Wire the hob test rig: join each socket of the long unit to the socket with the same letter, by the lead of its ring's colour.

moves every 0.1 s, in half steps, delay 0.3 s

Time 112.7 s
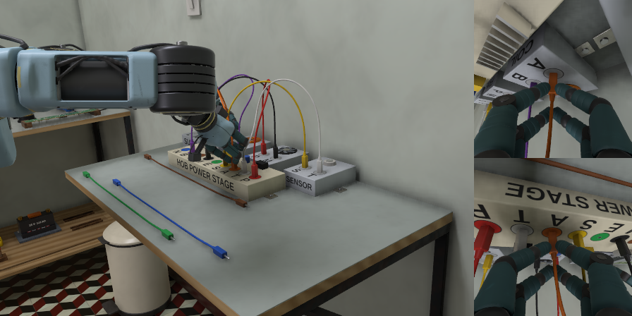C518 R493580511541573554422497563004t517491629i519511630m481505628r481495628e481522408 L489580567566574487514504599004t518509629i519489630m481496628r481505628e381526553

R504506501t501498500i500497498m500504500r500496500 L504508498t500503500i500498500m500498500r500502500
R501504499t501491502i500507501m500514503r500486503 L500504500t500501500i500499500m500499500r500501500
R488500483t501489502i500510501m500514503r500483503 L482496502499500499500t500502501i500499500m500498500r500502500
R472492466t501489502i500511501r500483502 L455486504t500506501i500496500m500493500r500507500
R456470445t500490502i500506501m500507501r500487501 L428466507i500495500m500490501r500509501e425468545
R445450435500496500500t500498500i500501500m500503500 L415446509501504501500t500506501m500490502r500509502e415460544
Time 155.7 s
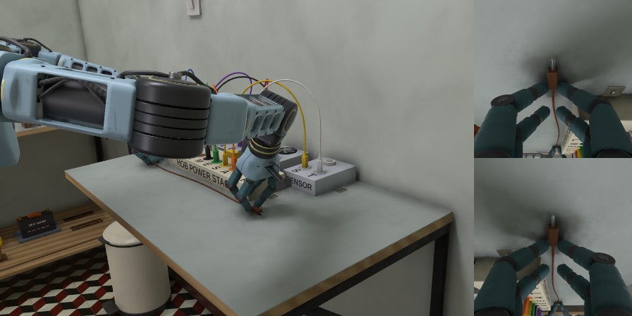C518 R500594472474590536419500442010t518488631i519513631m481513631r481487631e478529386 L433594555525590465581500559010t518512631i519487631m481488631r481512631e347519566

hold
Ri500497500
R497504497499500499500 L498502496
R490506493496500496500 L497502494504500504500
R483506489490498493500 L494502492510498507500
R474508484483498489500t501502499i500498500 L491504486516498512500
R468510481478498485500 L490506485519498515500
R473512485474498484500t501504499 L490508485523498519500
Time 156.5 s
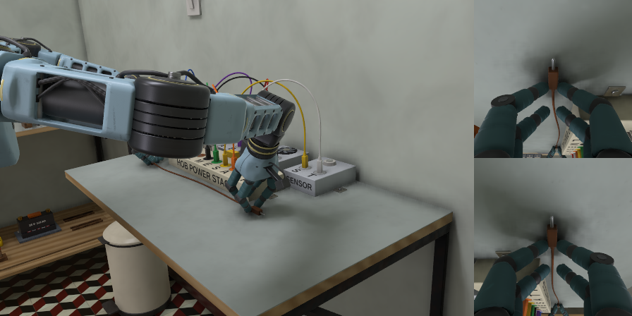C518 R499594472477591534419501442010t518485632i519511631m481512631r481488631e478529386 L433594555524591467581500559010t518513631i519487631m481488631r481512631e348519566

R478512491472498483500t501505499 L494508489525498520500t501497499i500501500m500501500
R487512496474498484500t500503499i500499500m500499500r500501500 L497510492523500519500
R490512499477500487500t500502499 L500510494519500518500
R493512499483500489500 L498508496516500515500
R494512497486502492500 L498508496512498511500t500498500
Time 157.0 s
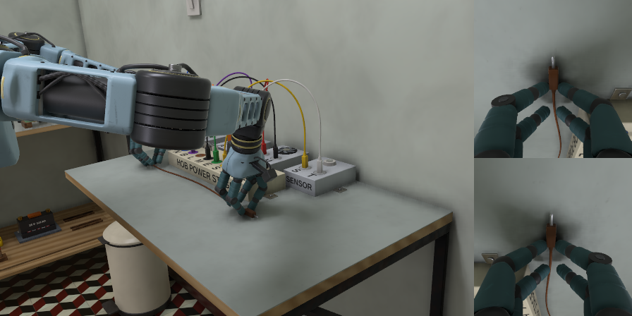C518 R495595469488598518420501440009t519485631i519510631m481512631r481488631e479527388 L432595553513598483580499560010t518513631i519487631m481489631r481512631e353515566

L497508497507500507500
hold
L496506499501500501500
R498508496
hold
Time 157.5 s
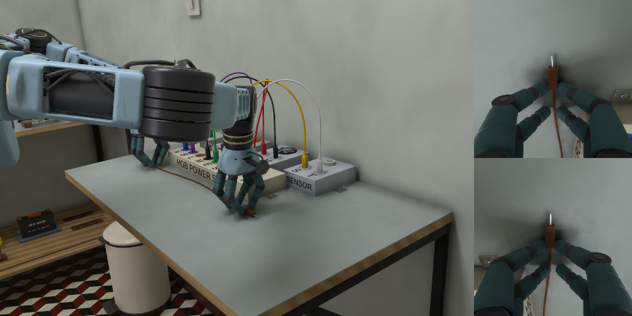C518 R495596470495599509420501440009t518484631i519509631m481511631r481489631e480526392 L432596553507599492580500559009t518513631i519488631m481489631r481512631e357514565

hold
R494492497493500499500 L496490499503498506500
R491478497486500495500 L493476499510498510500
R486464501478500488500 L490462496518500516500
R480458504472500483500 L486456498525500520500
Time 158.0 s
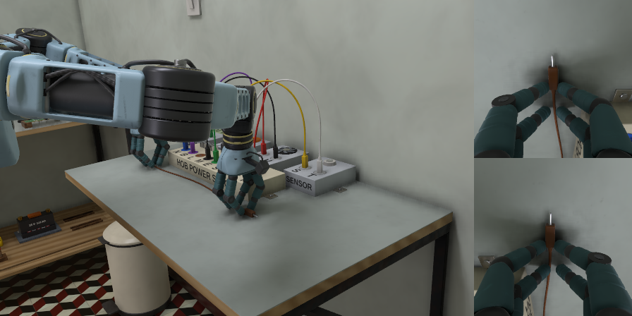C518 R495596469495600508420501440009t518484631i519509631m481511631r481489631e480526392 L432596553507599492580499560010t518513631i519488631m481489631r481512631e357514565

R473458505468500479500i500498499 L479458497532500524500
R470462505464500477500 L474464498535500527500e545462481
R466468507461500475500 L470470500536500528500e547464478
R463474507461500472500 L469474501538500530500m500499500
R461480507461500472500e493482589 L465478503538500530500
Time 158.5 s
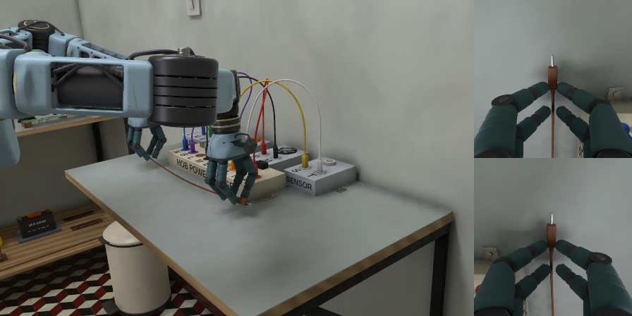C518 R491588470507599488420498440009t518486631i519511631m481511631r481489631e482522401 L429588553491599510580501560010t518512631i519487631m481489631r481512631e363507563

R459482506462500470500e489474588 L462482503539500528500
R458486504462500470500e483472591 L460486501539500528500
R458490504462500470500e475470594 L459490503539500528500e533490482
R459494503464500472500e469472594 L459494503539500528500e546496474
R459496503465498473500e464476592 L459498503536500528500e547502473
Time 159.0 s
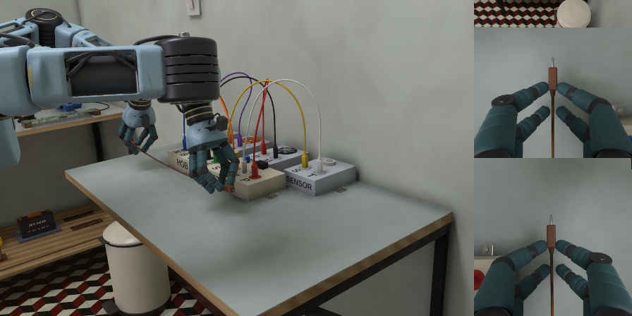C518 R484584470525590464419498441009t518486631i519511631m481511631r481489631e481519414 L422583554473590534580501560010t518512631i519487631m481488631r481512631e370502559

R463498501468498476500e462480582 L465500503532500524500
R469500501472500480500e462486574 L469500501528500520500
R476500499480500484500e467484556 L475500501522500515500
R483500501485500489500e473492543 L480500501516500512500
R490500499e485494522
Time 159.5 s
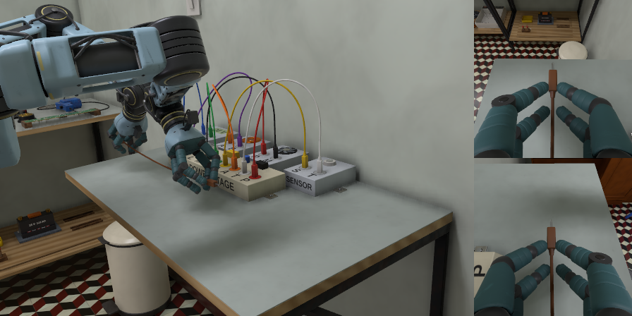C518 R476582471541571443420499440009t518486631i519511631m481511631r481489631e475513433 L413582555458572556580500560010t518512631i519487631m481488631r481512631e379501554

L496500499504500504500
hold
hold
hold
hold
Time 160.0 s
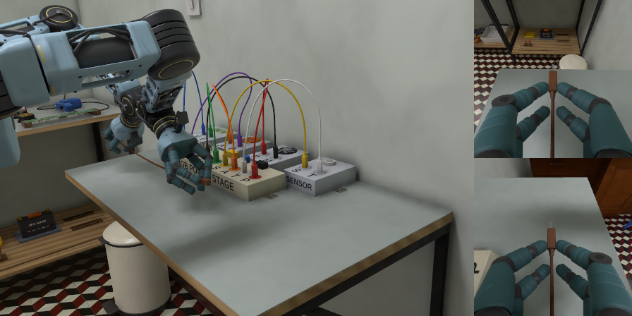C518 R474582471545563437420499441009t518486631i519511631m481511631r481489631e470511442 L411582556453563562580500560010t518512631i519487631m481488631r481512631e382502552

R500492503500500497500t500503499i500496498m500498499r500502499 L496490504i500504498m500502499r500498499
R500484508t500508497i500489495m500491496r500509496e490484510 L496482510t500494497i500512495m500509496r500491496
R498478517t500513495i500481491m500483492r500517492e485476516 L498478517t500488495i500520491m500517492r500483492
R494478521503500500500t500516493i500476487m500480489r500520489e482474519 L501478520499500499500t500484492i500524487m500521489r500479489
R490482523507502504500e486478515 L505482524494500495500r500483491
R488486524514504508500e492478506 L509486525490500490500
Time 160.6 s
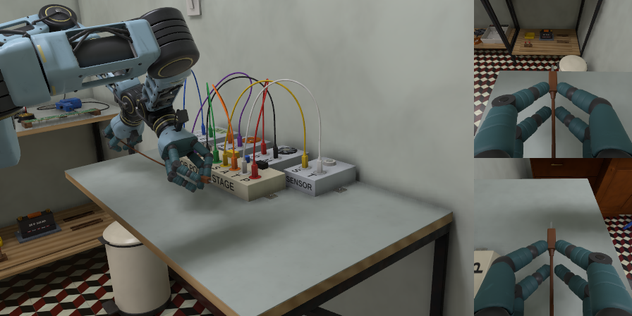C518 R474581472546563437420500441007t518487630i519510631m481507629r481493629e469510442 L410581557453563562580500560007t518512631i519488631m481493629r481508629e381501552

R487488526520508513500e498476496 L514488526481500485500
R487488526528512517500e505476486 L515488525475498480500
R484488526532516521500 L518488525469498477500
R484488526536518523500 L518486525467496474500
R485486525539518523500 L518486528465496473500
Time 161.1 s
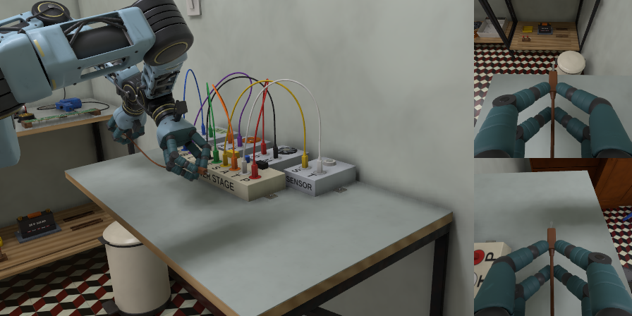C518 R472578478541570442418500443006t518487630i519509630m481505628r481495628e467505444 L412578562457570556580500560006t518511630i519489630m481495628r481506628e376499555

R485486527539518523500 L519486529466496471500
R484486532540518521500 L521488533465494470500
R482486537542518520500 L523486537466494469500
R479486543542522517500 L524484544468490470500
R476484552540524516500t500517492i500475485m500481489r500519489e515514478 L526484549471488470500
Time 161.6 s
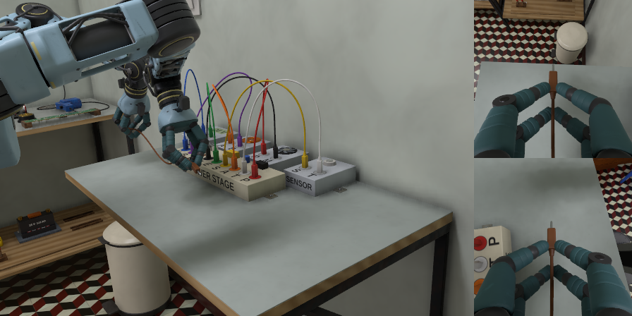C518 R468576484522589459411500454006t518487630i519509630m481505628r481495628e471501437 L417576568471589536578501563006t518511630i519489630m481495628r481506628e364498560

R474484558539528511500 L525482553472484471500
R474484560537532510500t500520490i500470481m500477485r500523485 L523482554474484473500t500483492i501526485m500519489r500481489
R474484563534534507500t500523488i500466477m500473481r500527481 L522482556475482474500t500484493i501525486m500518490r500482490
R474482563534536507500t500526485i500463472m500470477r500530477 L522484553476480475500t500485493i501524487m500517491r500484491
R475484562534536504500t500528482i500460467m500467472r500534472 L522484553478478477500t500483492i501526485m500519489r500481489
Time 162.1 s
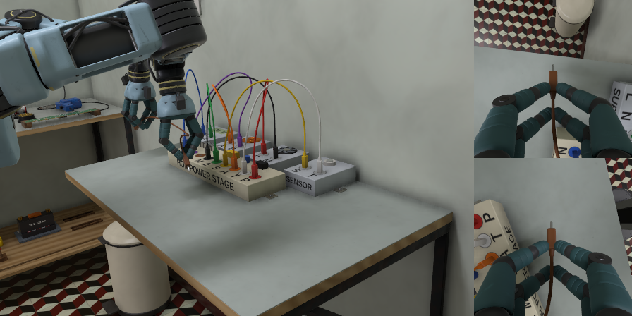C518 R463573495507599484405502470006t518488630i519509630m481505628r481495628e474502431 L422573578489599512572500569006t518511630i519489630m481495628r481506628e354501564

R474484560534536504500t500531480i500457462m500464468r500536468 L523486552479478475500i501526485
R475486559533536503500t500530480 L524486550479478475500t500485493i501524487m500517490r500484491
R477486557533538503500t500530481 L526486549482476475500t500484492i501526485m500519489r500481489
R479488555533538500500 L527486547483474474500t500485493i501524487m500517490r500484491
R483488550534536499500 L531488546486472474500t500483492i501526485m500519489r500481489
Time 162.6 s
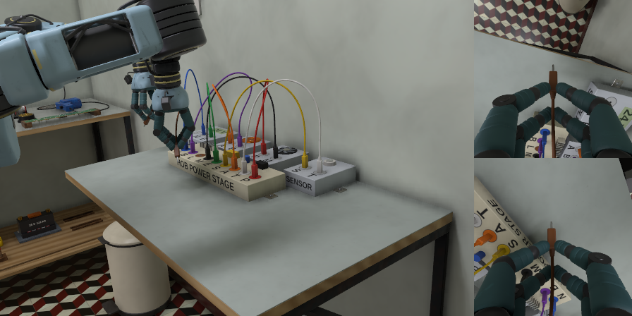C518 R458570510502600507400502497004t518489630i519509630m481505628r481496628e474503432 L428570589506600494561501579006t518511630i519489630m481495628r481506628e353505565

R486490544534534496500 L533490541489468471500i501526485
R491492539534532493500 L535492533492466471500t500480490i501530481m500523485r500477486
R498496531531528490500t500528483i500459465m500466472r500534471 L535496524493464469500t500477488i501534477m500527481r500473482
R507500525529526489500t500523488i500464474m500472480r500528479 L535500516495462470500t500474485i501538472m500531476r500469477
R515504522526524489500t500518491i500470481m500478486r500522486 L533504509495460470500t500472482i501541467m500534472r500466473
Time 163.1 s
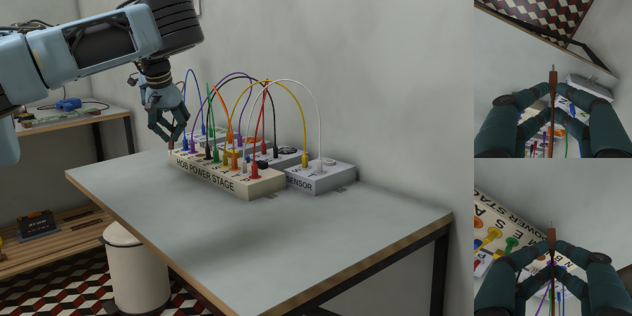C518 R454568522507595529403500524004t518489630i519509630m481505628r481496628e473502433 L435568599528595485544501590006t518511630i519489630m481495628r481506628e355509565

R519506523525522491500t500513494i500477487m500484491r500516491 L531506505496458472500t500470480i501543462m500537467r500464468
R525510526525520491500t500514494 L534508502496458472500i501543462
R529512527524520489500t500516493i500474485m500482489r500518489 L535512500495460473500i501543462
R531514531525518488500t500519491i500470481m500477485r500523485 L541512500495464473500i501543462e494508500
R532514536525518488500t500523488i500466476m500473481r500527481 L545514501496468475500
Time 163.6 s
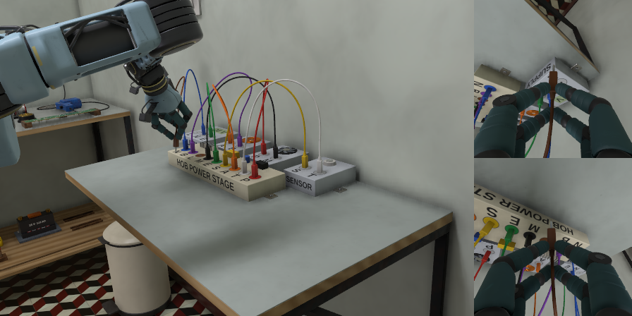C518 R458569529522586546410501543006t518488630i519509630m481505628r481495628e473502435 L444568603552585494514498599005t518510630i519490630m481496628r481505628e350512566

R534516540525514491500t500525486i500463472m500470477r500530477e498544517 L554514504496474477500
R534516545525512491500t500528483i500460467m500467473r500534472e499558516 L558516505495480479500
R531516543522508494500t500530481i500457462m500464468r500536468e500564511 L555516505495488482500
R527514536518506495500e500562508 L547514503497492486500
R518508519e499546504 L528508499
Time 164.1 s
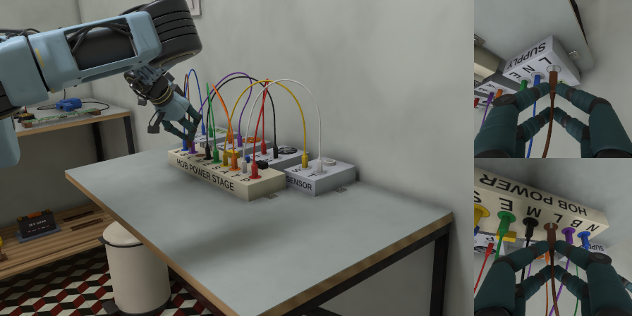C518 R464571537534576556415499552005t518488630i519509630m481505628r481495628e472506437 L453571604565576504493501600005t518510630i519490630m481496628r481505628e350514566

Rt500530480 Lt501472483i501542466m500534471r500466472
R503500500t500528482i500459466m500466471r500534471 Lt501477488i501536474m500529479r500472480
Rt500523487i500465474m500472479r500528479 Lt501483492i501529482m500522486r500479487
Rt500518491i500471482m500479486r500521486 L500498497t500487494i501524486m500516490r500484491
Rt500514494i500477487m500484491r500516491 Lt500486494i501524487
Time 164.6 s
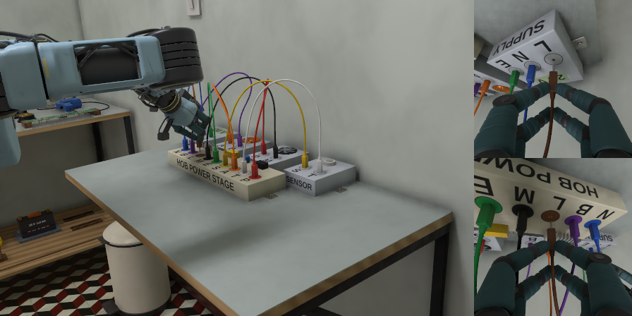C518 R468573543538569562417496555004t518489629i519509630m481505628r481496628e472516439 L460574605570571506488504599005t518510630i519489630m481495628r481505628e356517565

Li501524487
hold
hold
R501498496 L500496494
hold
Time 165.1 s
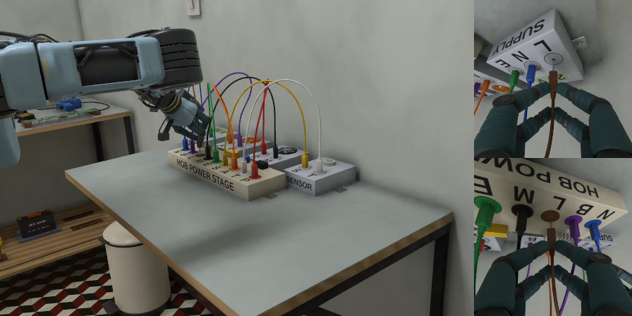C518 R469574543538569562417496555006t518488630i519509631m481505628r481495629e472517439 L461574605570571506488504599006t518511631i519489630m481495628r481505628e356517565

Li501524487
Li501524487
R498498496 Li501524487
Li501524487
Li501524487
R500498497501500499500 L498498496501500501500i502524487
L500500494504500504500i502524487
R499502499501498499500e501518496 L501502496506500505500i502524487
R497506497e501528496 L501506496i502524487
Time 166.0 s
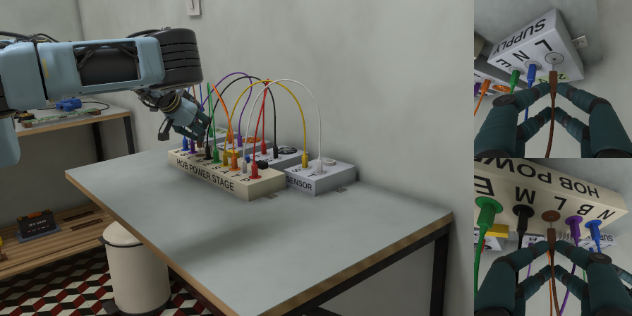C518 R469573543538569562417496555006t518488630i519509631m481505628r481495629e472517438 L461573605570571506488504599006t518511631i519489630m481495628r481505628e356517565

R497508497e500530497 L501510496502500504500i502524487
R500510497e500524497 L498510496i502524487
R500510497e499526499 L498510496501500501500i502524487
R500512497e499524499 L498510496i502524487
R498510496e497526500 L498508496i502524487
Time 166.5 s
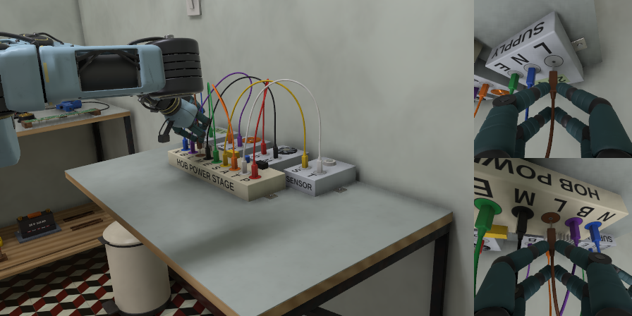C518 R468575543538568562416497554006t518488630i519509631m481505628r481495629e472521438 L461575605568573507488501599006t518511631i519489630m481495628r481505628e358517565

Re499518499 Li502524487
Li502524487
Rt500518491i500472483m500479487r500521486 Lt500482491i502529482m500521486r500479487
Rt500521489i500468479m500475483r500525483 Lt500479489i502533478m500526483r500475483
Rt500524486i500464474m500471479r500529478 Lt500476486i502536473m500529478r500471479
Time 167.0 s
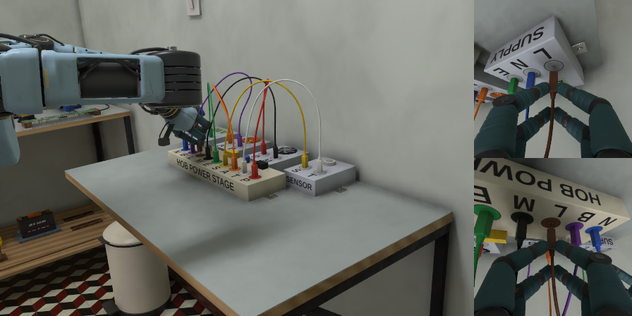C518 R468576543538568562416497554006t518488630i519509631m481505628r481495629e472525437 L461577605568573508488500599006t518511631i519489630m481495628r481505628e358517565

Rt500527484i500461469m500468474r500532474 Lt500473484i502539469m500532474r500468475
Rt500529482i500458465m500465470r500535470 Lt500471482i501542464m500535470r500465470
Rt500530481i500457462m500464468r500536468 Lt500470481i501543462m500537468r500464468
Li501543462
R501500499 L501500499499500501500i501543461m500536467
